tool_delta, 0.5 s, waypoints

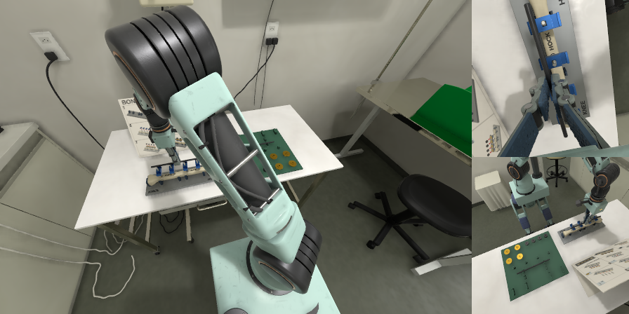R -259 534 432, 0 100 -1, 24 -1 -97, 6. Base. Camera 1421, 0 76 64, 100 0 0

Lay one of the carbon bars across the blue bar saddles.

R500500508500501499494
